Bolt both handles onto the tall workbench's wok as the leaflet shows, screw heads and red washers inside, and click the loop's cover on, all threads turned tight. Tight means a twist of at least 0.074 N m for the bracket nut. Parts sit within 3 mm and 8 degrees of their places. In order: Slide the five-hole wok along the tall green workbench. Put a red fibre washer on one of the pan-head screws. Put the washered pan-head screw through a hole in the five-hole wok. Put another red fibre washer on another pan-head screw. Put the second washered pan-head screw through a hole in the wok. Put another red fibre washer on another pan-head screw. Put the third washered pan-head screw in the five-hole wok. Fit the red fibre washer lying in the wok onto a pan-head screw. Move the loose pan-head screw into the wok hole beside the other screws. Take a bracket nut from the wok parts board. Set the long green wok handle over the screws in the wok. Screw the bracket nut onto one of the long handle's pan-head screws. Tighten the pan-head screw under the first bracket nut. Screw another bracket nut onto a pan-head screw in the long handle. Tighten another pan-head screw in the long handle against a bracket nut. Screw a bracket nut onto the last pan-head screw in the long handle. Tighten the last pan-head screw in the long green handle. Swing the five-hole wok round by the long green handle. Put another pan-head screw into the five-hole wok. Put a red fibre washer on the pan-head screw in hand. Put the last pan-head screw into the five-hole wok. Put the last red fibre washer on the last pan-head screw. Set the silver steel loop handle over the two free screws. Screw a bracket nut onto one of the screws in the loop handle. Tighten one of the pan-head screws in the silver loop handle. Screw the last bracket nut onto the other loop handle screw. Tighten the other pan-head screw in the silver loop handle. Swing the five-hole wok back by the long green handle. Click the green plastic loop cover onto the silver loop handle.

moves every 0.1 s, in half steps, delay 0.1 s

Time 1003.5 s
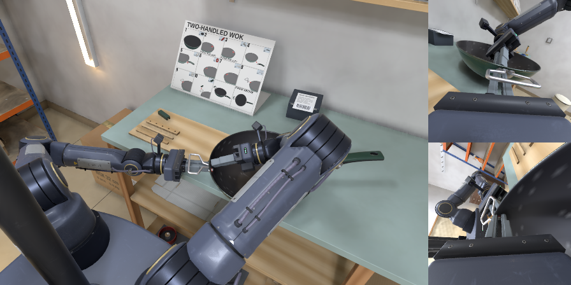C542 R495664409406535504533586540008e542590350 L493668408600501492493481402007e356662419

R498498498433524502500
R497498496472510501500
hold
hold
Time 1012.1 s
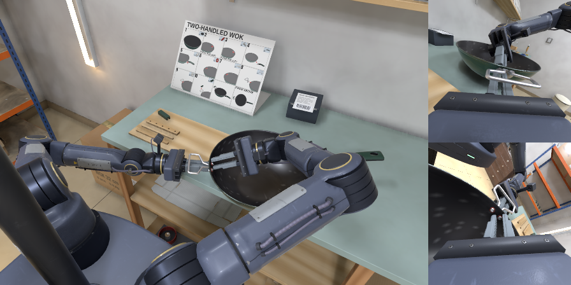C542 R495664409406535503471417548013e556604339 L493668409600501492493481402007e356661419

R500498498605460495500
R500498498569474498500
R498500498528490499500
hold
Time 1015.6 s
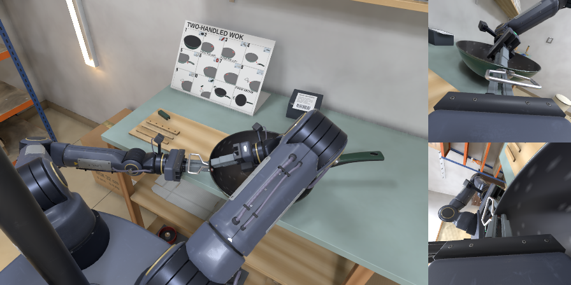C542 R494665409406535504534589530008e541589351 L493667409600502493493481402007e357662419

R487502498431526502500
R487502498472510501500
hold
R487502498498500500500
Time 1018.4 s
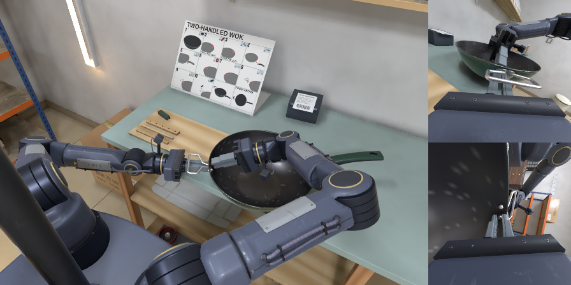C542 R495664409406535503465408485010e560612335 L493667408600501493493481402007e356662419

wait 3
R495498497
R491500497 L504498499
R489502498 L508496499
R491502497
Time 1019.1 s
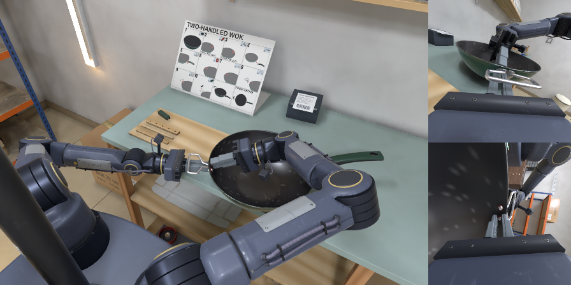C542 R494664409407535503465408486010e559612335 L493667409600501493493481402007e356662419

R491502497500500502496
hold
hold
hold
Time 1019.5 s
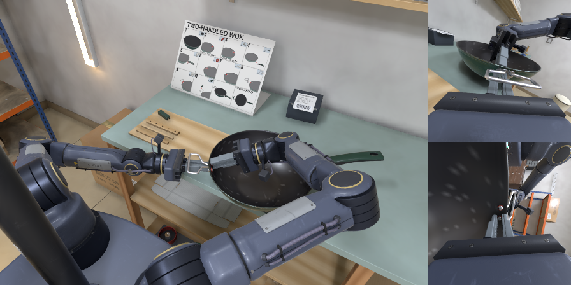C542 R494664409406535504465407486009e560612335 L493667409600502493493481402007e356662419

hold
hold
R489502498494502499500
R489502498456516502500
R489502498416530505500
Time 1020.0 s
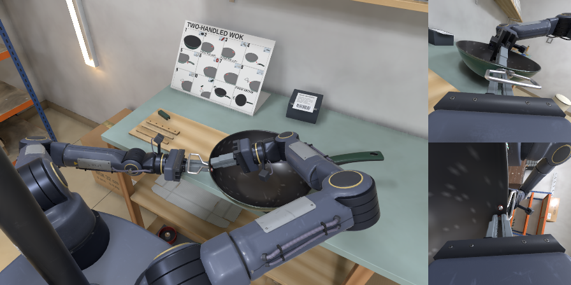C542 R494664409406535504465407487008e560612335 L493667409600502493493481402007e356662419

R489502498391540505500
R489502498385542506500
R489502498385542506500
R489502498385542506500
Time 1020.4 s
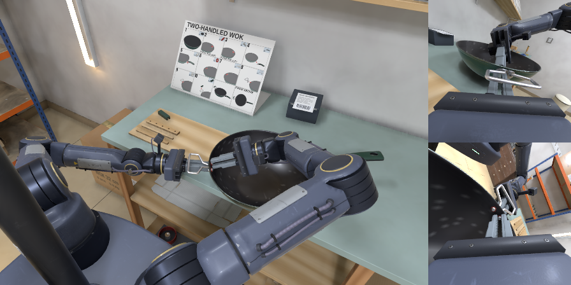C542 R494664409406535504473421555008e556604339 L493667409600502493493481402007e356662419

R489502496385542506500 L508496497
R489502496387542506500
R489502496385542506500
R489502498385542506500e472476525
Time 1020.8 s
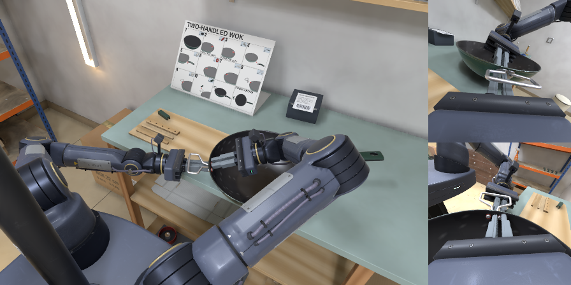C542 R494664409406535504499486599008e550596344 L493667409600502493493481402007e356662419

R489500498387542506500e474480523
R489500498383542507500
R489500498383542507500
R489500498385542506500
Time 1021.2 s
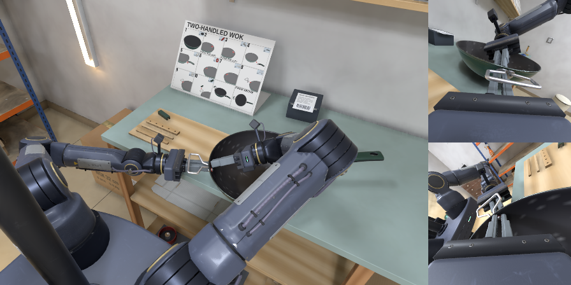C542 R494665409406535504526561575008e544591348 L493667409600502493493481402007e356662419

R489500498385542504500
R489502498393540505500
R489502498430526505500
R489502498472510501500
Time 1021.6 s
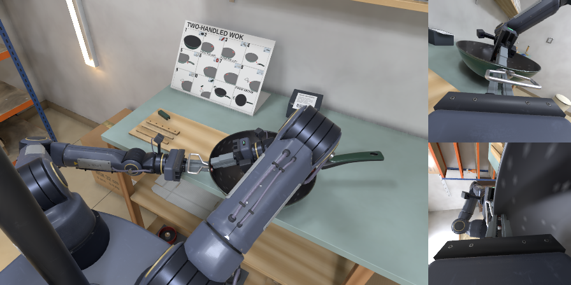C542 R494664409406535503535594500008e538588353 L493667409600502493493481402007e356662419

hold
R491502497498500500500
R491502497500500502505
L504498497
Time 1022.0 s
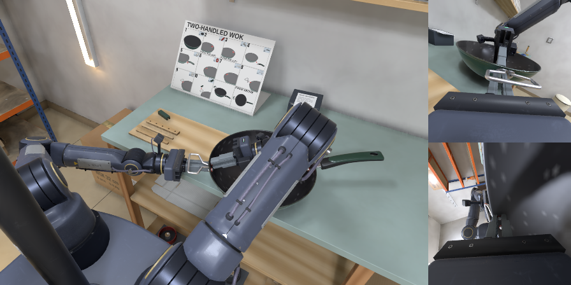C542 R494664409407535504535593487008e537587354 L493667409600502493493481402007e356662419

R491500497506498499500 L499498496
R497500496544482498500
R506496497586466495500
R508496499609460495500
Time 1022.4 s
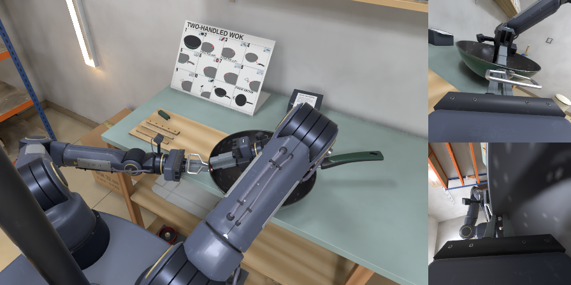C542 R494665409406535503535594500013e538587353 L493667409600501493493481402007e356662419

R504496499613458494500
R502500498611458494500
R500500498613458494500e534528476
R500498498613458496500
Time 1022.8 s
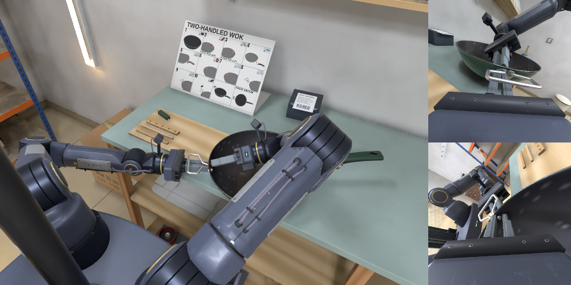C542 R495664409407535503526563573013e544591349 L493667409600501493493481402007e356662419

R500498498613458496500
R500498498613458494500
R500500498611458494500
R500498498613458494500
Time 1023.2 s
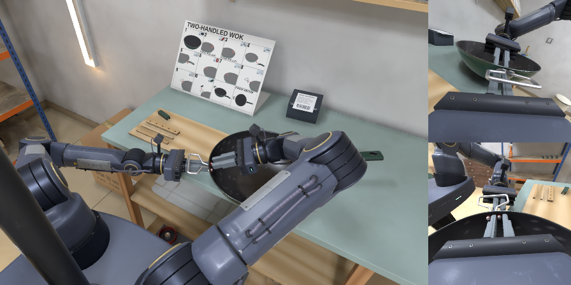C542 R495664409406535504500488599013e550596344 L493667409600501493493481402007e356662419

R500498498613458494500
R499498496613458494500
R500500498613458494497
R500500498613458494500e525550479
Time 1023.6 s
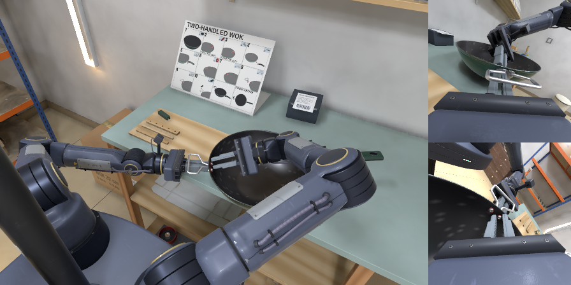C542 R495664409406535504473422557013e555603339 L493667409600501493493481402007e356662419

R500498498605460495500
R500498498569474498500
hold
hold
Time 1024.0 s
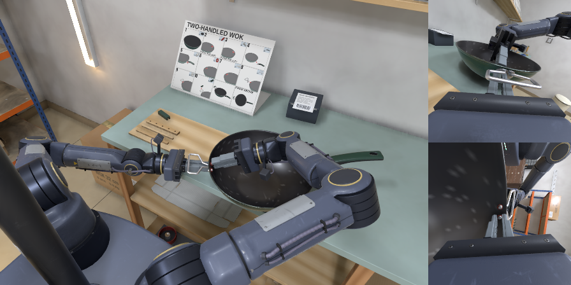C542 R495664409406534504465407487010e559612336 L493667408600501493493481402007e356662419

hold
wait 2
R498498498
R495500497
R491502497 L504498497
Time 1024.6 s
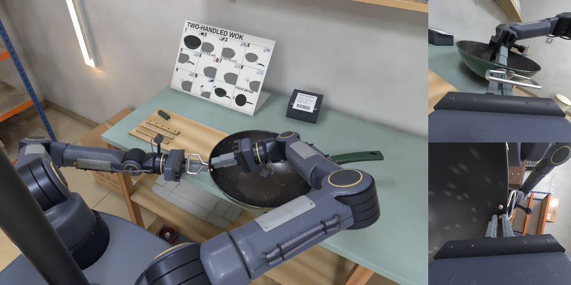C542 R495664409406534504465407486010e559612336 L493667408600501493493481402007e356662419

R489502498 L508496499
R489502498
R489502498500498500496
hold
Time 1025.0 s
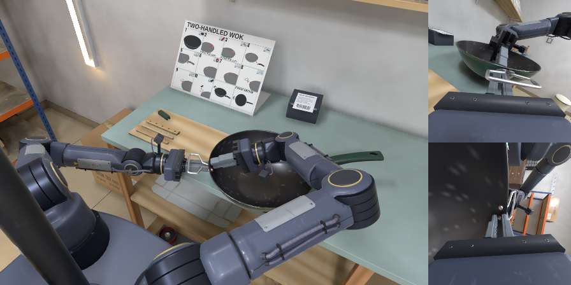C542 R494664409406535504465407486010e559612336 L493667409600502493493481402007e356662419

hold
R489500496500500500500
hold
hold
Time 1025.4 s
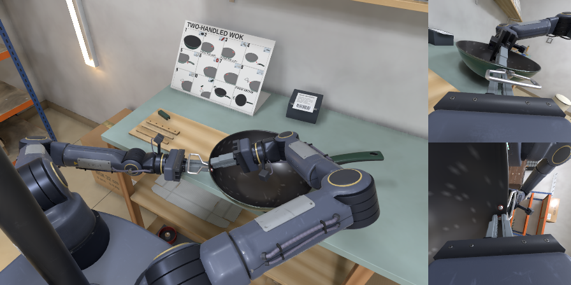C542 R494664409406535504465407486008e559612336 L493667409600502493493481402007e356662419

R489502498492502501500
R489502498456516502500
R489502498416530505500
R489502498391540505500
